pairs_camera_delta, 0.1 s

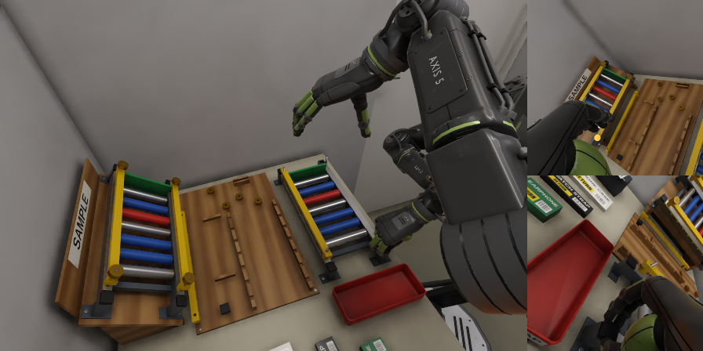R 333 198 803, 2 62 79, -96 24 -17, 18, tips 15 29 124, 24 63 125, 6 63 125, -10 42 56, -22 42 51. L 128 -89 542, 7 72 70, 95 17 -27, 96, tips 15 12 123, 21 -106 124, 4 -106 125, -13 -107 122, -28 -104 102. Base. Camera 782, -6 -72 -70

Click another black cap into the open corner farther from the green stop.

R: position x=+0 y=+1 z=+1 grip=-15 thumb thumb_x=+5 thumb_y=+35 thumb_z=-15 index index_x=-3 index_y=-18 index_z=-7 middle middle_x=-1 middle_y=-16 middle_z=-8 ring ring_x=+0 ring_y=+0 ring_z=+0 little little_x=+0 little_y=+0 little_z=+0 | L: position x=+0 y=+0 z=+0 | base forward=+0 left=+0 turn_left=+0.0
